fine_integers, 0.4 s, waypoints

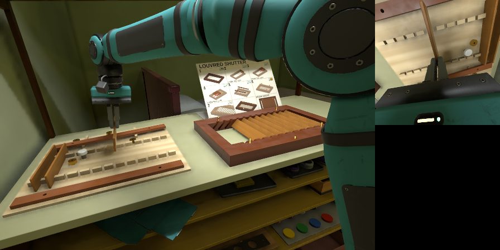R 564 547 128, -3 11 -99, -27 96 11, 5. Base. Camera -43 322 346, 93 -2 -37, -4 -100 -7
56389,54693,12754,4275,-30900,-1774,492,0,0,0

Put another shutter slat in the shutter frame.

59632,38640,12107,4192,-30276,-4886,0,1,3,4
